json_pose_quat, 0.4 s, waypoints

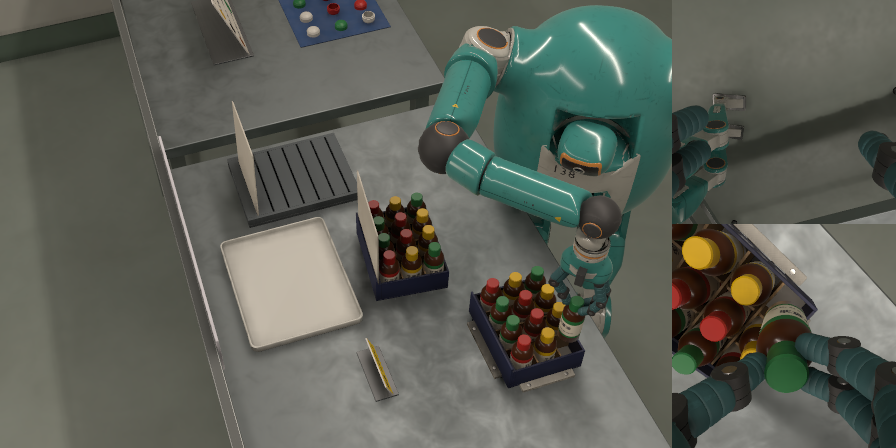R 473 -15 190, 0 -1 -100, 29 96 -1, 15, tips 0 -17 145, 12 15 147, -12 15 146. L 296 484 287, -1 0 -100, 100 9 -1, 90, tips 0 54 146, 12 -53 147, -12 -53 147. Base. Camera 1572 -209 1619, -64 -15 -75, -18 98 -4
{"right": {"position": [0.473, -0.015, 0.190], "rotation": [0.002, 0.149, 0.989, -0.005], "gripper": 0.015, "thumb": [0.000, -0.017, 0.145], "index": [0.012, 0.015, 0.147], "middle": [-0.012, 0.015, 0.146]}, "left": {"position": [0.296, 0.484, 0.287], "rotation": [0.002, -0.674, -0.738, 0.002], "gripper": 0.090, "thumb": [0.000, 0.054, 0.146], "index": [0.012, -0.053, 0.147], "middle": [-0.012, -0.053, 0.147]}, "base": [0.000, 0.000, 0.000]}

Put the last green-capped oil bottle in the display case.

{"right": {"position": [0.473, -0.015, 0.171], "rotation": [0.003, 0.148, 0.989, -0.003], "gripper": 0.000, "thumb": [0.000, 0.000, 0.138], "index": [0.012, 0.001, 0.142], "middle": [-0.012, 0.004, 0.142]}, "left": {"position": [0.296, 0.483, 0.287], "rotation": [0.001, -0.674, -0.738, 0.002]}}
